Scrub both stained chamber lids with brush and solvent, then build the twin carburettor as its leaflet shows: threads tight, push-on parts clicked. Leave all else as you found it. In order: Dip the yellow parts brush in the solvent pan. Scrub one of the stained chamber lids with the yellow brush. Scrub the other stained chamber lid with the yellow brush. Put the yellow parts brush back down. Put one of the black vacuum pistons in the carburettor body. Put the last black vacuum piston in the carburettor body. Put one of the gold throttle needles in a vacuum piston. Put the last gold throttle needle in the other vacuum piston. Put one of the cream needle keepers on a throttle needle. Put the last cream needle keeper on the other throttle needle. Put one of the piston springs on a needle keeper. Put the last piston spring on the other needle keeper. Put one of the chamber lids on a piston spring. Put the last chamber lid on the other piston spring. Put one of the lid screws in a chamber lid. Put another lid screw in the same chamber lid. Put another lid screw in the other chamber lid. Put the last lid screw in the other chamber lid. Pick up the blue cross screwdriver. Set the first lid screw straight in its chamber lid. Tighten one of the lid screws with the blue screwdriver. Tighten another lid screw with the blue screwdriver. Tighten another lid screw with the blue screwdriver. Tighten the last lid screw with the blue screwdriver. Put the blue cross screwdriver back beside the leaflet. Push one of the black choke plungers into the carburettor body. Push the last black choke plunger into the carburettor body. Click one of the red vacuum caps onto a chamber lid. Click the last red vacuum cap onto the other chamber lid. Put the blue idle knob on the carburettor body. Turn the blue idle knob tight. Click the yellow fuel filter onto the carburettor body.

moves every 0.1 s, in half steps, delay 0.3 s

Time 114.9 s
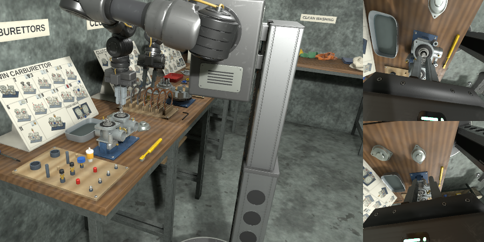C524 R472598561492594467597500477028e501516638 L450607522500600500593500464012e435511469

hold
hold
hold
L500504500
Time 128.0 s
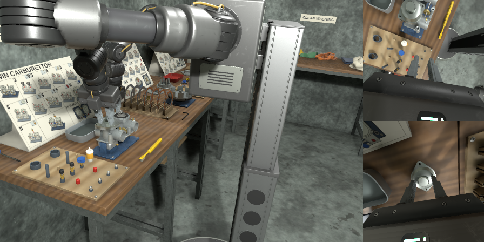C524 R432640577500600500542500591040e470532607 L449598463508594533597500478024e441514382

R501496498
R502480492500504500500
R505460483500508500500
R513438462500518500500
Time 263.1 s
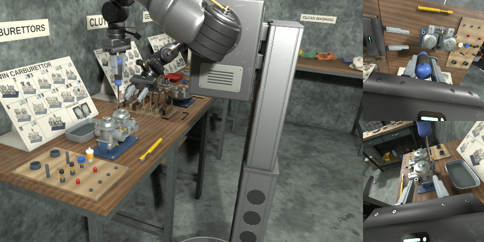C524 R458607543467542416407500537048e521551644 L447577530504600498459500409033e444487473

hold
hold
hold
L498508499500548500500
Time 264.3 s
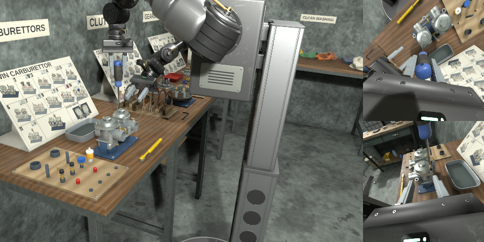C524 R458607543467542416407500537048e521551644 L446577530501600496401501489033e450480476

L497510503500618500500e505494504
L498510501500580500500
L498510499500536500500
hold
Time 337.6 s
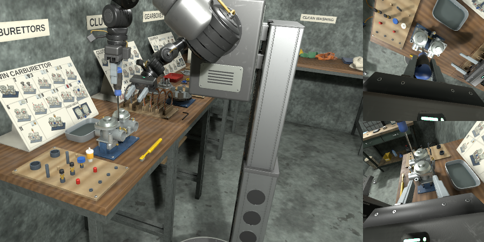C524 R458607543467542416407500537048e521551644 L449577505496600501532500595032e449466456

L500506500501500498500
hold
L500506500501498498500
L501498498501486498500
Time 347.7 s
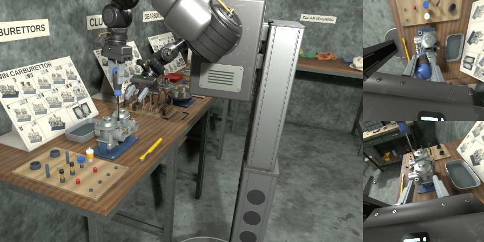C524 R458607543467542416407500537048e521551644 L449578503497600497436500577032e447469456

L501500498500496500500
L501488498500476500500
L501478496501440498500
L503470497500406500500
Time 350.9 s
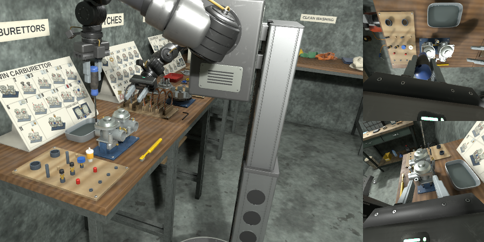C524 R458607543467542416407500537048e521551644 L431576497496600502557500582032e434486437

hold
L502508501500546500500
L503508503500594500500
L506508502501614498500e503492497
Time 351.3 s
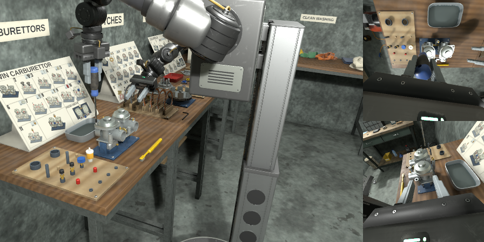C524 R458607543467542416407500537048e521551644 L431576497496600502557500582032e434486438

L506508502501616498500e506488502
L506508500500616500500e506488502
L506508500500616500500e505490504
L507508498500616500500e505490506
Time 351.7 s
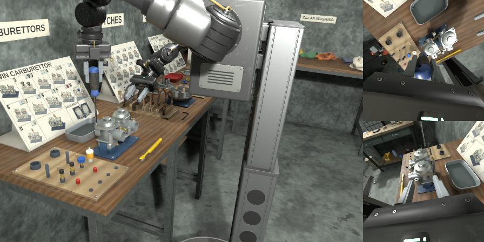C524 R458607543467542416407500537048e521551644 L432576497499600504597500524032e435484437

L505508497500618500500e506490508
L504508495501616498500e507488510
L504508495501616498500e507488512
L504508495500618500500e508486515
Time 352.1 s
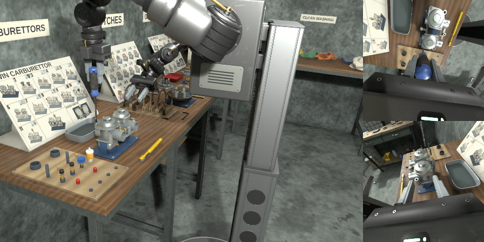C524 R458607543467542416407500537048e521551644 L433576497502600504583500444032e437481438

L502508494500618500500e509486517
L500506494500616500500e511484518
L500506494500614500500
L498506493500618500500
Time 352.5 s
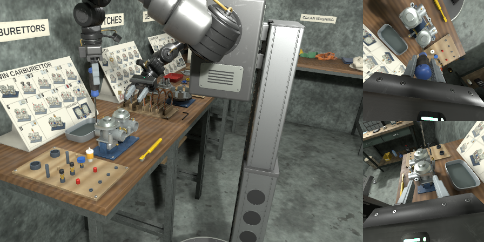C524 R458607543467542416407500537048e521551644 L434577496504600501513500401032e439477441

L497506495500618500500e513482518
L495506496500614500500
L495506496500616500500
L494506498500616500500e503500505
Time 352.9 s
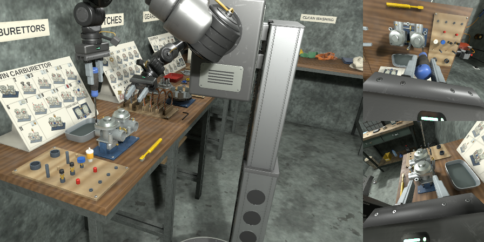C524 R458607543467542416407500537048e521551644 L433577495503600497436500423032e441473444

L494506498500616500500
L494506500501616498500e496506499
L494506500501616498500
L495506503500616500500e498502499
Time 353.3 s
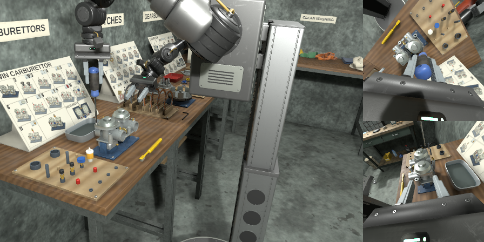C524 R458607543467542416407500537048e521551644 L432577494500600495400500496032e443471446

L497506503500616500500e493508494
L496506505500616500500
L496506505501618498500
L498506506501616498500
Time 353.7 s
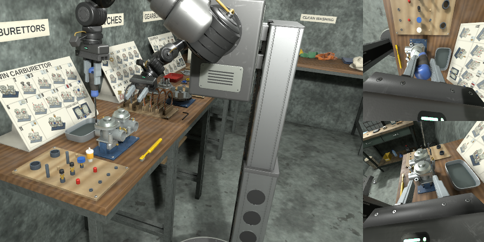C524 R458607543467542416407500537048e521551644 L431577495496600497429500571032e443471446

L500506506500610500500
L501506504500572500500
hold
L500506500501506498500
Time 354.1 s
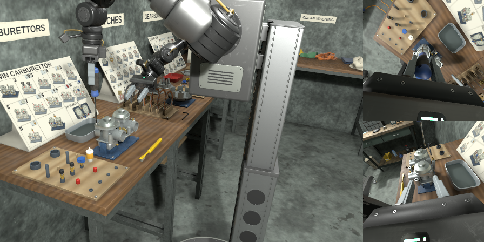C524 R458607543467542416407500537048e521551644 L431577496495600500504500600032e444470446

hold
hold
L501498498501486498500
L501490498500468500500e503494497
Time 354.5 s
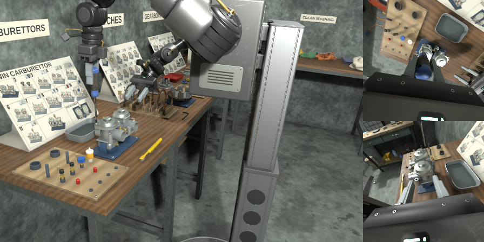C524 R458607543467542416407500537048e521551644 L431577496495600501516500599032e444469446

L501490496500434500500e501496498
L502494494500402500500e496506499
L504498495500384500500
L504498495500382500500
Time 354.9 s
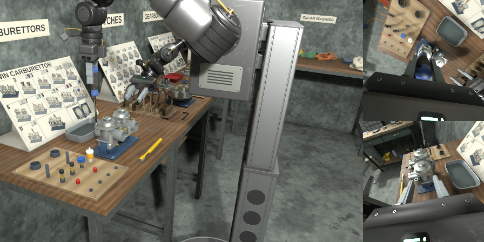C524 R457607543467542416407500537048e521551644 L431575496495600500491500600032e445469445

L504500495500384500500
L506502495500384500500e488516492
L507500498500384500500
L506498500500384500500
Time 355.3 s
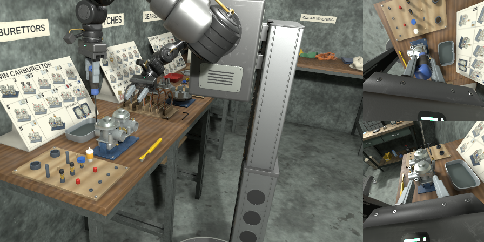C524 R457607543467542416407500537048e521551644 L431575495497600496419500559032e442473444

L506500500500382500500e488518490
L506500500500384500500
L506500502500382500500
L505500504500384500500
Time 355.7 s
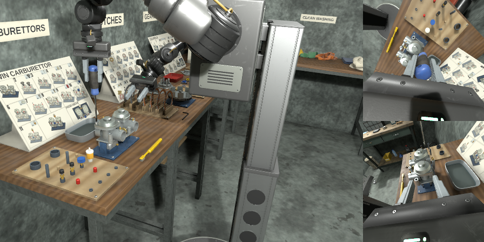C524 R458607543467542416407500537048e521551644 L433575495501600496402500478032e439476442

L505500506500382500500e489518488
L503500505500382500500
L503500505500384500500
L500500506500382500500
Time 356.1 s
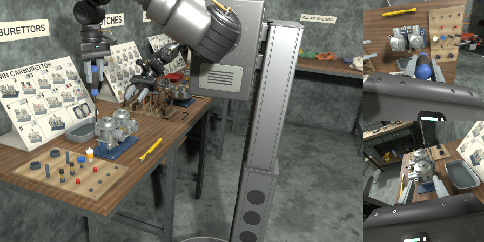C524 R457607543467542416407500537048e521551644 L434575495504600498453500412032e437481440

L498500506500384500500e492516491
L498498506500382500500
L499500504498384499500
L497500503500384500500
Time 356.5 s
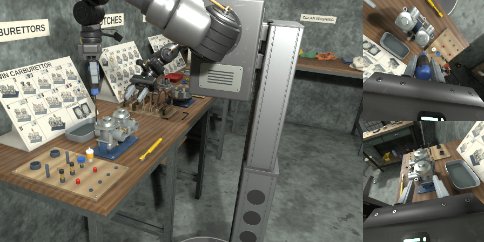C524 R457607543467542416407500537048e521551644 L434575497504600502536500407032e434485437

L495500503500384500500e499502496
L493500502500390500500e506488502
L498502501500428500500
L500506500500482500500
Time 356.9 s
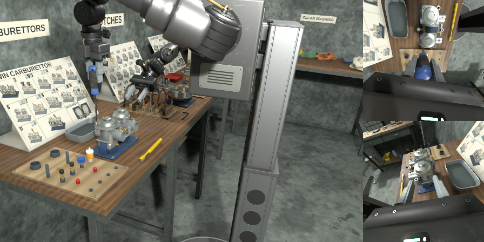C524 R457607543467542416407500537048e521551644 L433576497501600504594500465032e433488436

L502506499500544500500
L505504497500592500500e505488504
L505504497500616500500
L505504497500620500500
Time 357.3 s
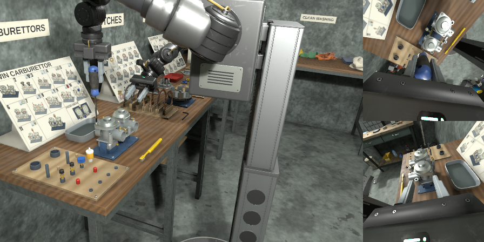C524 R458607543467542416407500537048e521551644 L433576498501600504598500482032e434487436

L506504495500618500500
L506504495500620500500
L504504495501622498500
L502506494501622498500
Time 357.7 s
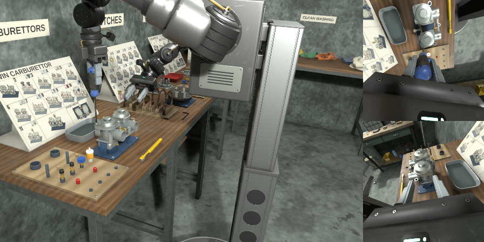C524 R458607543467542416407500537048e521551644 L434577497503600502552500414032e435485438

L500506494501622498500e510482515
L500506494501622498500
L498504493500620500500
L497504495500620500500
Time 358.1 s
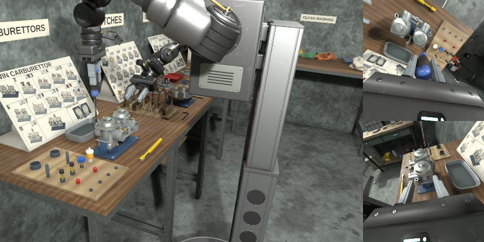C524 R458607543467542416407500537048e521551644 L434577496504600499467500406032e437481440

L495504496498620499500e514478517
L494504498498622499500
L494504498500622500500
L494504500500620500500e515480513
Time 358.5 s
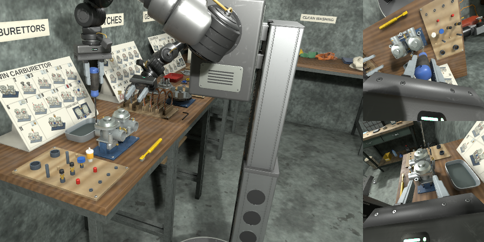C524 R458607543467542416407500537048e521551644 L433577495501600496406500465032e439477443

L493504502498620499500
L495504503500622500500
L495504503500620500500
L496504505500622500500
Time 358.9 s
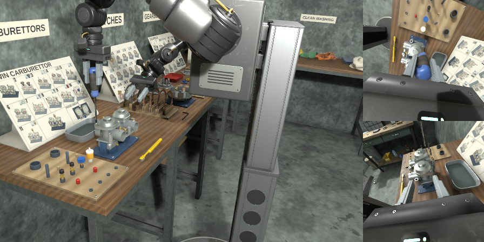C524 R458607543467542416407500537048e521551644 L432577495498600497414500550032e443472446

L496504505500622500500
L498504506500612500500
L499504504500570500500
L499504502500528500500
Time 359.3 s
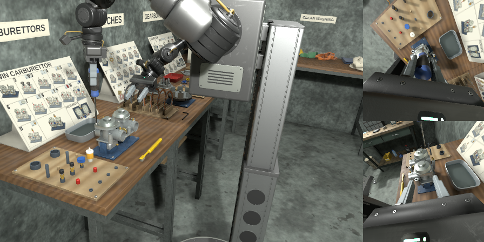C524 R458607543467542416407500537048e521551644 L431577496496600500484500599032e444470446

hold
hold
L501496498500486500500
L501490498500466500500
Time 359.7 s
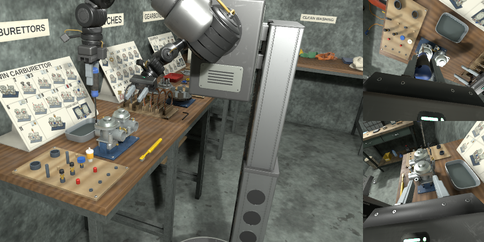C524 R458607543467542416407500537048e521551644 L431577496496600501516500599032e445469447

L501490496500432500500
L501494496500402500500
L502498494500386500500
L504500495500384500500e490512497
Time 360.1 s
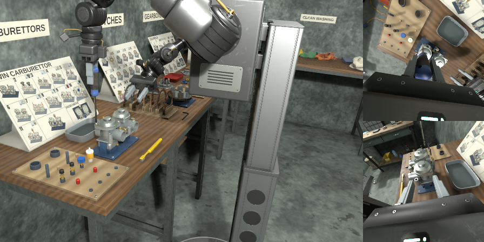C524 R457607543467542416407500537048e521551644 L431576496496600500491500600032e445469446

L506500495500382500500
L506500495500382500500
L505500497500384500500
L507500498500382500500
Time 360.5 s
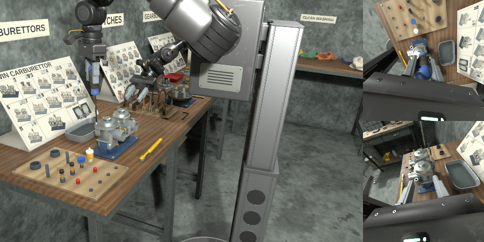C524 R457607543467542416407500537048e521551644 L432576495498600497419500559032e442472445

L506500500500382500500e490516493
L506500502500382500500
L505498504498384499500
L505498504500384500500
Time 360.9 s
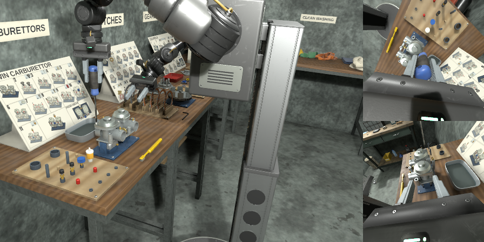C524 R457607543467542416407500537048e521551644 L433576494501600496403500478032e439476442

L505500504500382500500e489520488
L503500505500384500500
L503500505500382500500
L500500506500384500500
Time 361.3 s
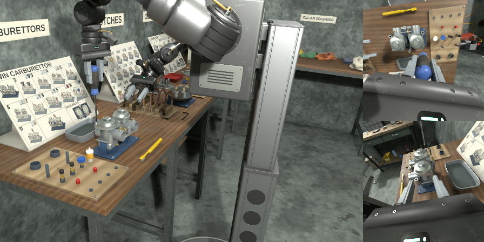C524 R457607543467542416407500537048e521551644 L434576495504600498452500412032e437481440

L500500506500382500500e492518491
L498500506501384498500
L497500503501384498500
L495500503498382499500e493514494
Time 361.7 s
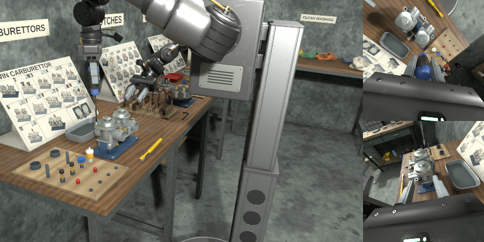C524 R457607543467542416407500537048e521551644 L434576497504600502536500407032e435485437

L495498503498382499500
L495500503500390500500e502494501
L498504501500430500500
L500506500500480500500e503490503
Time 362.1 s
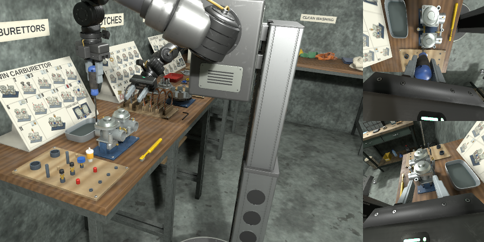C524 R457607543467542416407500537048e521551644 L433576497502600504594500466032e433489436

L504506499500544500500
L505504497500594500500
L507504498500616500500
L505506497501618498500
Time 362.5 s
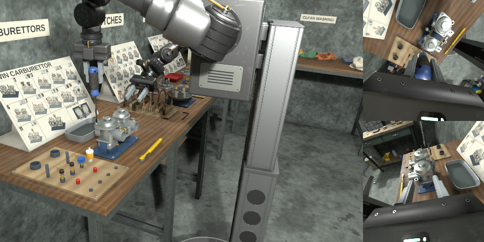C524 R458607543467542416407500537048e521551644 L433577497501600504598500482032e434487437

L506506495501620498500
L504508495501620498500
L504508495501620498500
L502508494501622498500e511484514
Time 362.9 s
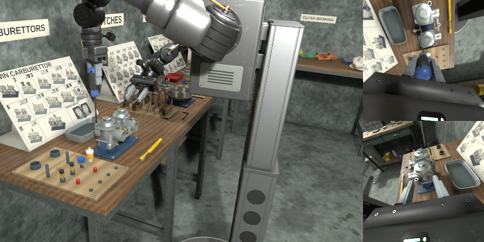C524 R458607543467542416407500537048e521551644 L433577497503600502551500414032e435484438

L500508494501620498500e511482514
L500508494501622498500e510482515
L498508493501622498500e511482514
L497508495501620498500e513484514
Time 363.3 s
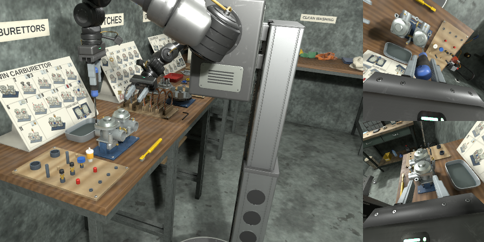C524 R458607543467542416407500537048e521551644 L434577496504600499467500406032e437480441

L497508497500622500500e512484516
L494506498500622500500e512484516
L494506498500620500500
L494506500500620500500
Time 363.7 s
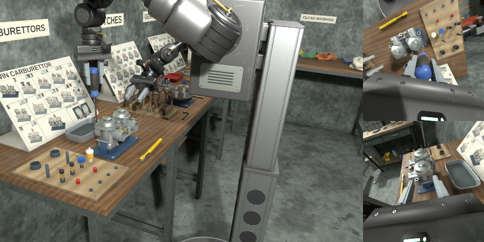C524 R458607543467542416407500537048e521551644 L433577495501600496406500466032e440476443

L493506502500622500500e513484514
L495506503498622499500
L496506505500622500500e501498502
L496506505500622500500e488514490
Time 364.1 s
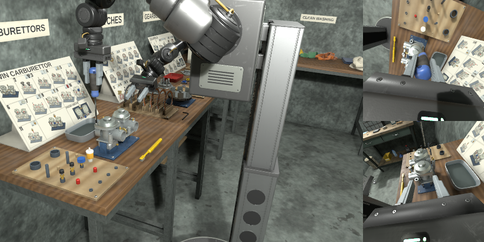C524 R458607543467542416407500537048e521551644 L432577495498600497414500550032e443472446

L496506505501622498500
L497506503501612498500
L499506502500570500500
L501506502500528500500
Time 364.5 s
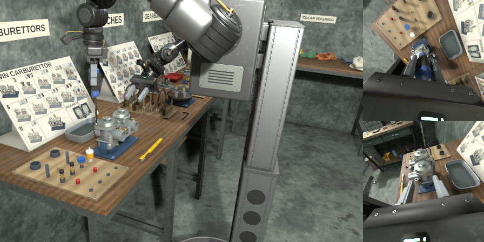C524 R458607543467542416407500537048e521551644 L431577496496600499484500599032e443472445

hold
hold
hold
L499498498502486499500
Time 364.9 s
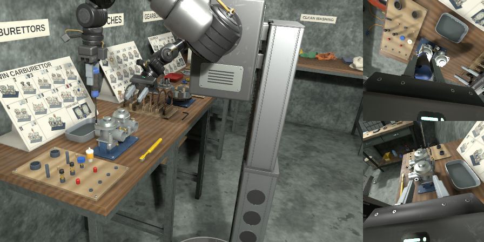C524 R458607543467542416407500537048e521551644 L431577496495600500516500599032e443471445

L499490498502466499500
L501490496500432500500
L502494494500402500500
L504498495500388500500e494512500
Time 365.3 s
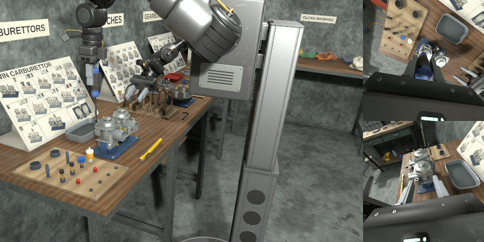C524 R457607543467542416407500537048e521551644 L431577496496600501505499600032e443471444

L504500495500384500500
L504500495498384499500
L505500497500384500500
L505500497500382500500e489516495
